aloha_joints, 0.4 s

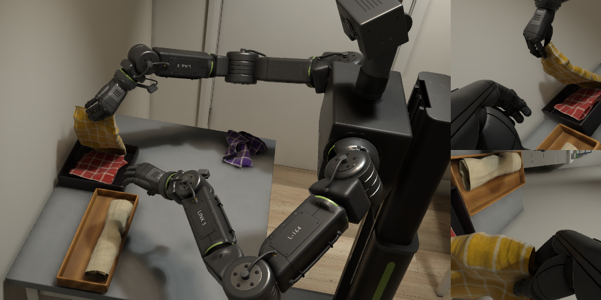R joints 70 21 -55 65 -108 56 105, 714 -74 200, 67 -6 -74, -1 100 -9, 0, tips 11 33 105, 18 43 106, 2 45 107, -11 39 102, -23 40 92. L joints 57 55 -75 121 13 -41 71, 539 103 154, 39 -32 -86, -83 30 -48, 43, tips 13 -12 104, 18 -67 105, 3 -67 105, -11 -68 102, -23 -69 92. Torso joints 698. Base. Camera 286 1093 1111, 5 -78 -63, -98 -15 11
[0.989, 0.966, -1.301, 2.120, 0.235, -0.721, 1.246, 0.53, 0.013, -0.012, 0.104, 0.018, -0.067, 0.105, 0.003, -0.067, 0.105, -0.011, -0.068, 0.102, -0.023, -0.069, 0.092, 1.215, 0.369, -0.966, 1.131, -1.888, 0.972, 1.833, 0.00, 0.011, 0.033, 0.105, 0.018, 0.043, 0.106, 0.002, 0.045, 0.107, -0.011, 0.039, 0.102, -0.023, 0.040, 0.092, 0.698, 0.000, 0.000, 0.000]

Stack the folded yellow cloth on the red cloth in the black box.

[0.989, 0.966, -1.301, 2.120, 0.235, -0.721, 1.246, 0.53, 0.013, -0.011, 0.104, 0.018, -0.067, 0.105, 0.003, -0.067, 0.105, -0.010, -0.067, 0.102, -0.023, -0.069, 0.092, 1.166, 0.300, -0.988, 1.091, -1.927, 0.887, 1.852, 0.00, 0.015, 0.058, 0.094, 0.016, 0.029, 0.100, 0.004, 0.035, 0.102, -0.011, 0.039, 0.102, -0.023, 0.040, 0.092, 0.698, 0.000, 0.000, 0.000]
